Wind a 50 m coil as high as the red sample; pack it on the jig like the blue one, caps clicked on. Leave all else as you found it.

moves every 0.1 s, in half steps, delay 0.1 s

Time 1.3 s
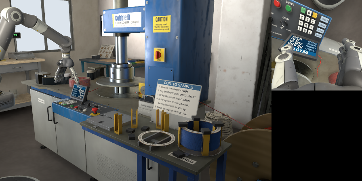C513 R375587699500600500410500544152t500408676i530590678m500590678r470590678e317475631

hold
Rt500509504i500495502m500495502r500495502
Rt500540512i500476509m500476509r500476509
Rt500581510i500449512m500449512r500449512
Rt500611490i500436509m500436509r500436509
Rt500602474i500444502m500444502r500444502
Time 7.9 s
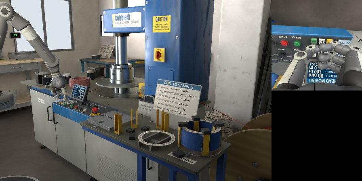C513 R375613668518597519428500569000t500500676i530514633m500515633r470514633e313470616

R479498565
R477502565
R477504567
R478506561
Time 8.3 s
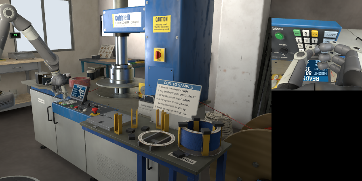C513 R370613683518597518428500569000t500500676i530514633m500515633r470514633e313471623

R488504537
hold
R500498500
hold
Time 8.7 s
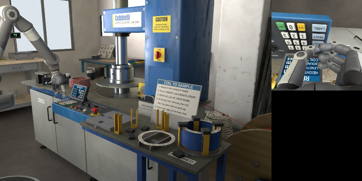C513 R367613691518597518428500569000t500500676i530514633m500515633r470514633e313473628

R500504500
R500518500
R502526500
R500504500
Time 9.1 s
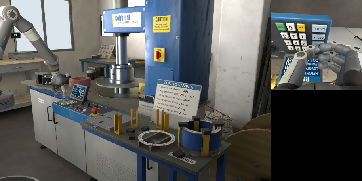C513 R367615691518597519428500569000t500500676i530514633m500515633r470514633e314473629

R504478496
R518476480
R537486466
R544496459
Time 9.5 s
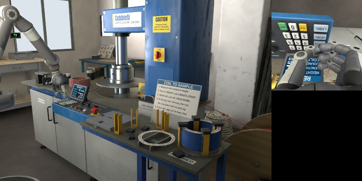C513 R369613690518597519428500569000t500500676i530514633m500515633r470514633e314472627

R546500457
R544504457
R540508462
R526522475
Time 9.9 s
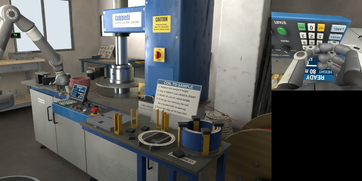C513 R379613680518597519428500569000t500500676i530514633m500515633r470514633e318473622

R507528491
R500504500
R496478498
R480476480
